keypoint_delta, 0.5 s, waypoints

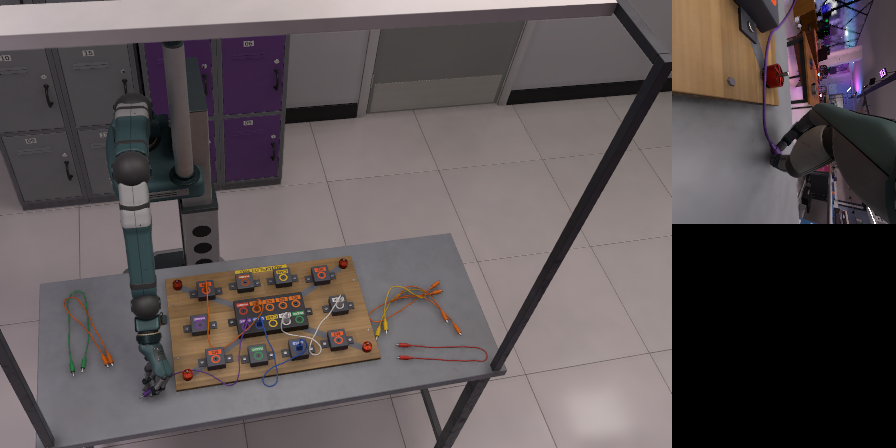R -323 1832 891, -36 83 -42, 72 -5 -70, 1, tips 15 36 124, 16 59 125, 7 45 62. Base. Camera 1846, 8 77 63, 100 -10 0

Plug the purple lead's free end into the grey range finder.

R496531511487448435484447445t502510497i502489496m500500500 B500500500
